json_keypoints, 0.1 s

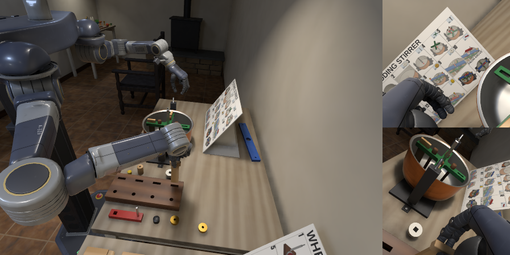R 451 -188 163, -1 0 -100, 20 98 0, 8, tips 15 37 124, 24 59 125, 6 60 125, -10 42 56, -22 40 51. L 471 270 244, 0 0 -100, -94 34 0, 24, tips 15 -27 124, 23 -66 126, 7 -66 126, -10 -40 66, -21 -39 60. Base. Camera 441 -714 696, 9 81 -57, 100 -7 7
{"right": {"points": [451.7, -188.7, 282.6, 448.3, -201.8, 162.6, 453.8, -174.6, 162.7], "thumb": [14.7, 36.5, 124.3], "index": [24.0, 58.6, 125.3], "middle": [6.3, 60.0, 125.0], "ring": [-9.8, 42.1, 56.4], "little": [-21.7, 40.5, 51.5]}, "left": {"points": [470.9, 270.6, 363.5, 450.3, 278.0, 243.5, 491.9, 262.8, 243.6], "thumb": [15.0, -27.1, 124.2], "index": [23.4, -66.5, 125.7], "middle": [6.5, -66.4, 125.8], "ring": [-9.7, -40.1, 66.1], "little": [-21.5, -38.8, 59.6]}, "base": [0.0, 0.0, 0.000]}

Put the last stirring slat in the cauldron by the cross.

{"right": {"points": [454.0, -173.9, 291.0, 451.5, -183.1, 171.0, 455.4, -163.5, 171.1], "thumb": [15.7, 46.6, 121.2], "index": [22.9, 52.7, 123.4], "middle": [6.0, 55.0, 123.1], "ring": [-9.9, 41.9, 56.2], "little": [-21.4, 40.8, 51.1]}, "left": {"points": [470.9, 270.5, 363.5, 450.0, 278.1, 243.4, 492.3, 262.7, 243.5], "thumb": [15.0, -26.8, 124.2], "index": [23.3, -66.4, 125.7], "middle": [6.5, -66.9, 125.8], "ring": [-9.8, -40.1, 66.2], "little": [-21.4, -39.3, 59.3]}, "base": [0.1, 0.0, 0.000]}
